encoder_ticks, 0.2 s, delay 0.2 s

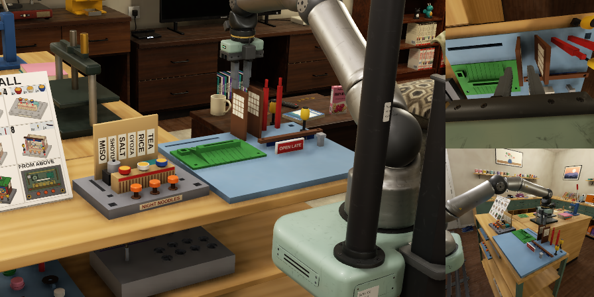R joints 12 53 10 51 -8 76 -4, 719 -95 172, 0 0 -100, -1 -100 0, 25. Torso joints 579. Base. Camera -898 950 701, 80 -49 -35, -51 -86 4
2187,2656,2161,2627,1954,2914,2004,25,579,0,0,2048

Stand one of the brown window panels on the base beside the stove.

2187,2664,2159,2650,1953,2884,2004,25,579,0,0,2048
